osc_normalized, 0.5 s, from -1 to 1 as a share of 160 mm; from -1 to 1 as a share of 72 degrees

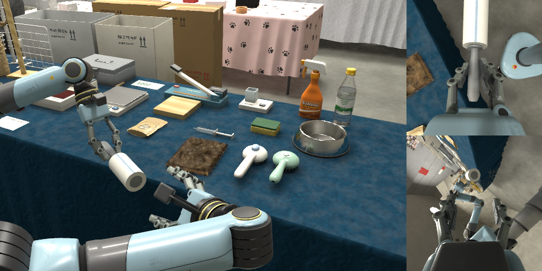R 509 -47 207, -30 91 -29, -60 -41 -68, 76. L 433 252 139, 22 -51 -83, -96 -27 -9, 20. Camera 398 -602 646, 28 83 -48, 95 -32 0

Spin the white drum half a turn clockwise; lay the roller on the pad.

[-0.079, 0.187, 0.018, 0.148, 0.118, -0.058, -0.46, 0.137, -0.483, 0.343, 0.028, -0.123, -0.031, 1.00]
